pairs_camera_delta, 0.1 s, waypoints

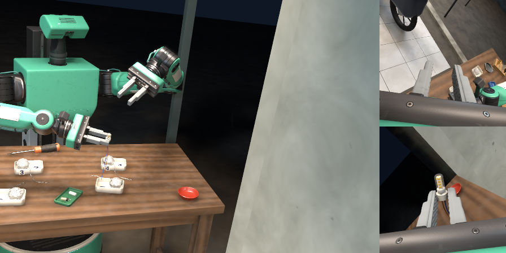R -280 43 1340, 95 27 16, -12 78 -61, 17. L -194 -89 1216, -55 63 -55, -80 -59 14, 30. Base. Camera 787, 15 -92 -36

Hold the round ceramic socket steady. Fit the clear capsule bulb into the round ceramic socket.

R: position x=+60 y=+0 z=+40 rotation rx=+7.8 ry=+10.7 rz=+10.9 grip=-8 | L: position x=+23 y=-30 z=+0 rotation rx=+5.0 ry=-2.6 rz=-1.5 | base forward=+0 left=+0 turn_left=+0.0
